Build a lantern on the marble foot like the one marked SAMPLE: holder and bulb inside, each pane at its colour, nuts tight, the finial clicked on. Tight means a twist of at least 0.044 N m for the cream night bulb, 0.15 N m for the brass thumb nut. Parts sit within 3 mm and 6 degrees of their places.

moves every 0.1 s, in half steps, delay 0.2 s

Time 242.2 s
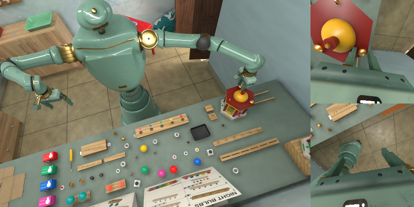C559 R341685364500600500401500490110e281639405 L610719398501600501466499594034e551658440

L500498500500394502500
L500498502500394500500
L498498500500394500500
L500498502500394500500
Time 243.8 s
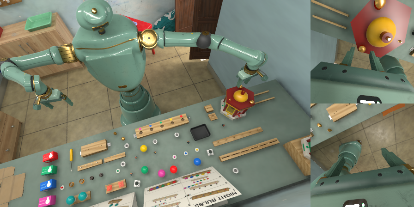C559 R341685364500600500401500490110e281639405 L609710398501600501407501463044e551655442

L409492475500506502500
L396510470500506502500e497468542
L392516469500506502500
L392516469500508502500
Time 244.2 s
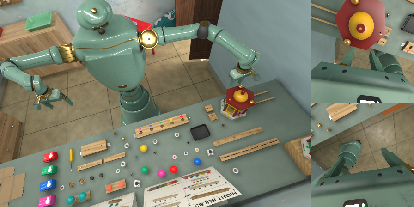C559 R341685364500600500401500490110e281639405 L591707392502600501405502468044e551646453

L394516472501508504500
L394516470499506504500
L394516468500506502500
L394514470500508502500
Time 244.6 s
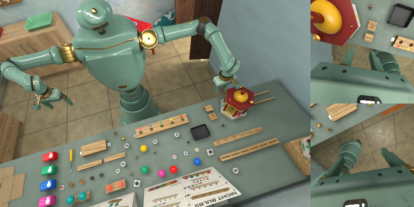C559 R341685364500600500401500490110e281639405 L568710385501600501404501472044e551644455

L394516470500508502500
L396516470500506502500
L394516470500506502500
L396514470500508500500
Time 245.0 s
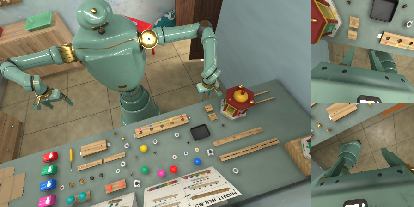C559 R341685364500600500401500490110e281639405 L548713379501600500403501477044e551647451

L394514470500508500500
L396514468500506502500e488552432
L398514469502506502500
L396514470500508502500
